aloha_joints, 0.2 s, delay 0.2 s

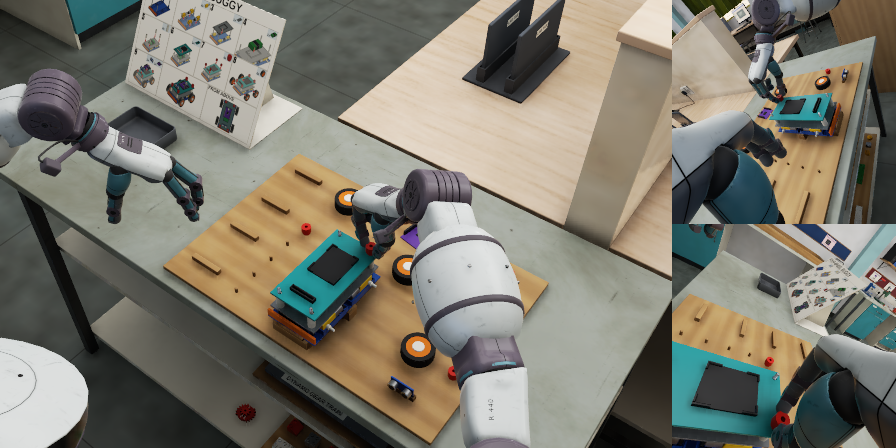R joints 134 35 -82 82 108 -63 -25, 874 -32 890, 1 6 -100, 34 94 6, 4, tips 19 40 153, 25 73 155, 9 56 87. L joints 148 73 -82 121 104 -72 7, 637 259 985, 0 0 -100, -71 70 0, 113, tips 21 9 153, 34 -124 155, 9 -125 155. Torso joints 196. Base. Camera 111 -545 1905, 54 42 -72, 61 -79 0
[2.588, 1.275, -1.432, 2.116, 1.810, -1.252, 0.117, 0.95, 0.021, 0.009, 0.153, 0.034, -0.124, 0.155, 0.009, -0.125, 0.155, 2.333, 0.614, -1.435, 1.438, 1.886, -1.093, -0.433, 0.03, 0.019, 0.040, 0.153, 0.025, 0.073, 0.155, 0.009, 0.056, 0.087, 0.196, 0.000, 0.000, 0.000]

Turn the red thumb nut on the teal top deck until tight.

[2.588, 1.275, -1.432, 2.116, 1.810, -1.252, 0.117, 0.95, 0.021, 0.009, 0.153, 0.034, -0.124, 0.155, 0.009, -0.125, 0.155, 2.333, 0.614, -1.435, 1.439, 1.886, -1.093, -0.432, 0.10, 0.021, 0.035, 0.153, 0.024, 0.078, 0.155, 0.009, 0.056, 0.087, 0.196, 0.000, 0.000, 0.000]
